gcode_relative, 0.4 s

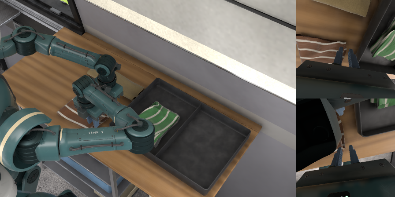R 340 -168 54, 4 -3 -100, -1 -100 3, 22. L 439 -165 56, -5 -4 -100, 0 -100 4, 18. Base. Camera -246 -869 1290, 50 38 -78, 60 -80 0

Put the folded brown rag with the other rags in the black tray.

T1 G91 G1 X-0.5 Y12.4 Z28.5 A0.1 B-0.1 C0.1 S29.1
T2 G91 G1 X2.8 Y39.6 Z43.2 A-0.1 B-0.1 C0.0 S20.9
